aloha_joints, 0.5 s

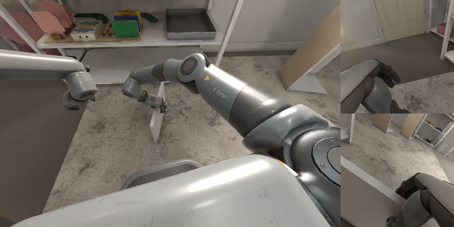R joints 86 9 -113 43 -84 91 -17, 558 -49 254, 12 -5 -99, -34 -94 0, 34, tips 17 21 124, 26 72 125, 6 72 125, -15 72 121. L joints 110 64 -127 104 -113 72 -18, 573 294 402, 42 -2 -91, -5 -100 0, 60, tips 17 -8 124, 27 -85 125, 6 -85 125, -16 -85 121. Torso joints 112. Base. Head -14 57. Camera 118 -17 858, 52 -13 -84, -25 -97 0
[1.924, 1.108, -2.208, 1.807, -1.965, 1.255, -0.319, 0.62, 0.017, -0.008, 0.124, 0.027, -0.085, 0.125, 0.006, -0.085, 0.125, -0.016, -0.085, 0.121, 1.498, 0.154, -1.973, 0.751, -1.465, 1.593, -0.303, 0.36, 0.017, 0.021, 0.124, 0.026, 0.072, 0.125, 0.006, 0.072, 0.125, -0.015, 0.072, 0.121, 0.112, 0.000, 0.000, 0.000, -0.249, 1.001]

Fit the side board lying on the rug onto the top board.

[1.924, 1.108, -2.208, 1.807, -1.965, 1.255, -0.318, 0.63, 0.017, -0.008, 0.124, 0.027, -0.084, 0.125, 0.006, -0.085, 0.125, -0.016, -0.085, 0.121, 1.490, 0.128, -1.987, 0.687, -1.483, 1.587, -0.321, 0.31, 0.017, 0.026, 0.124, 0.026, 0.069, 0.125, 0.006, 0.069, 0.125, -0.015, 0.069, 0.121, 0.112, 0.000, 0.000, 0.000, -0.252, 1.001]
